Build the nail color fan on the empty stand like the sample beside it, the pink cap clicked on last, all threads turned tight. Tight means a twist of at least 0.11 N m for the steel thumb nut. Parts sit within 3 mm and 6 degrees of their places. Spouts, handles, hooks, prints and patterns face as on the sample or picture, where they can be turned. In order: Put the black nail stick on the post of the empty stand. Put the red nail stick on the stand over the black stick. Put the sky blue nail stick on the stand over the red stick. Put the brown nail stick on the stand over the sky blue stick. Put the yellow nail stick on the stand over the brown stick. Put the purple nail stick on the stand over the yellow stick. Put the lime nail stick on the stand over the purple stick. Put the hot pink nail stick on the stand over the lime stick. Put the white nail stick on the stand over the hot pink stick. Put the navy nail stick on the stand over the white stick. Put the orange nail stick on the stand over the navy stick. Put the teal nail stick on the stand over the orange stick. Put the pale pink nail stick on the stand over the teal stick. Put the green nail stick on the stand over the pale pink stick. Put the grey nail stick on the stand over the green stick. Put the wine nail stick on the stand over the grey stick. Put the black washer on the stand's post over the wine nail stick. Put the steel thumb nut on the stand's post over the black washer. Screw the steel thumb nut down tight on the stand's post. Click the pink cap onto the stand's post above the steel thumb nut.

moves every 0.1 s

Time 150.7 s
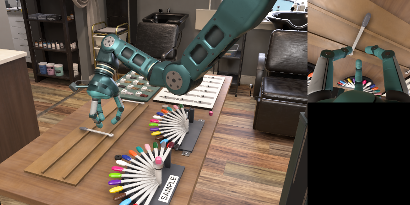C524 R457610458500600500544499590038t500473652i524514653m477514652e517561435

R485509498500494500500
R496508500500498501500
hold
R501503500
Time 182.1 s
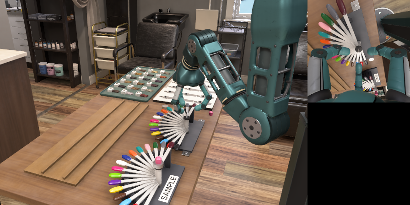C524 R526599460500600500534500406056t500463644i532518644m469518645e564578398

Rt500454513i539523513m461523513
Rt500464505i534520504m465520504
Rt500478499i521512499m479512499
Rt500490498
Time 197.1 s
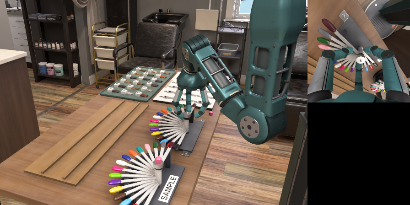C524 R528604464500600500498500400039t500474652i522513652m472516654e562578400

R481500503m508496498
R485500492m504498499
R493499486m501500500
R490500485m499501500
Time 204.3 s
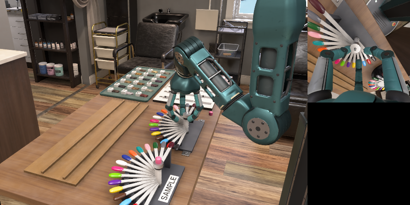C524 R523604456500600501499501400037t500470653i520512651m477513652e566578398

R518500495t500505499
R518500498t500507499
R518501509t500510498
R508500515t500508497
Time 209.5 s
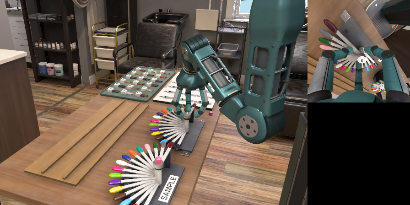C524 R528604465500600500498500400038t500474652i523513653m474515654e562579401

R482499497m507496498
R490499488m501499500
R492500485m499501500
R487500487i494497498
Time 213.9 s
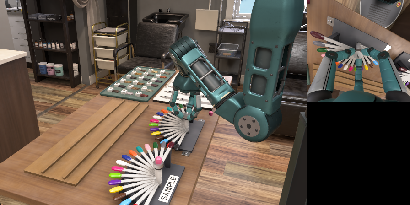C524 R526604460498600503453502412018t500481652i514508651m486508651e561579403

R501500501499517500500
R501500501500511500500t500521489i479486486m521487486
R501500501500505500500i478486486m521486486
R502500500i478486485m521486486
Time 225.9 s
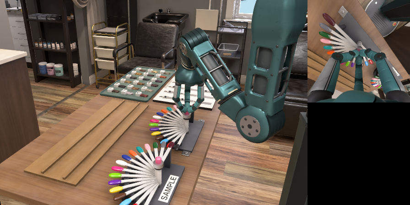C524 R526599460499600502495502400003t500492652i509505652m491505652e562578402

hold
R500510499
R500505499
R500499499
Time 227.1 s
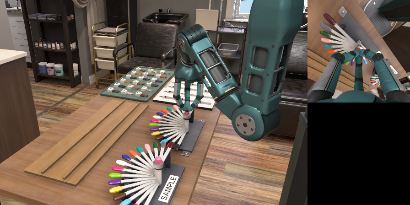C524 R526597460500600500495500400000t500493654i507504654m492505653e560579403

R499496502t500498499i501500498m500500499
R497491505500501500500t500487500i511506499m490506500
R501488515500504500500t500480500i519511500m481511500
R509487526500509500500t500478499i519511500m481511500
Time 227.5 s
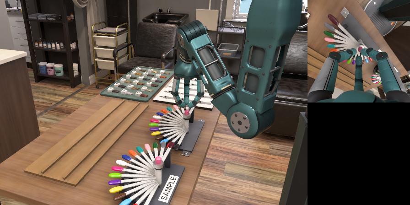C524 R526593463500600500493500400021t500481654i516509653m484509653e557579407

R525489534500515500500
R541491537500521500500
R551494532500522500500
R552497522500521499500
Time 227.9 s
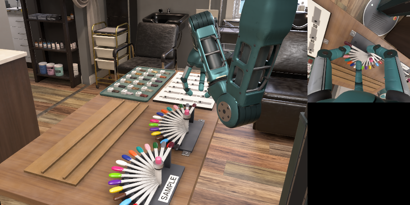C524 R541590477499600499467499406049t500467652i528516653m472516653e554578417

R540499512501516499500
R524500505501510499500
R511501501
hold
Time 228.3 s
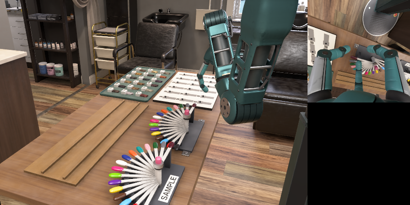C524 R553589481500600500452500412049t500467652i528516653m472516653e556577419

hold
hold
hold
hold
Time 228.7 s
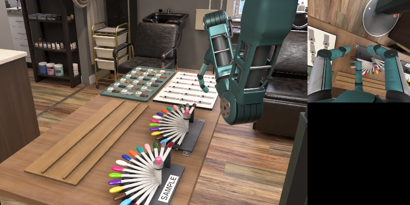C524 R553589481500600500452500412049t500467652i528516653m472516653e556577419

hold
hold
hold
hold
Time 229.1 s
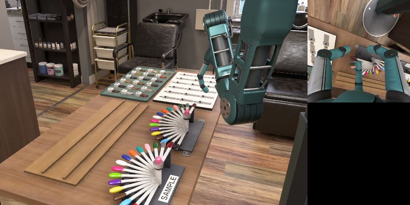C524 R553590481500600500452500412049t500467652i528516653m472516653e556577419

done
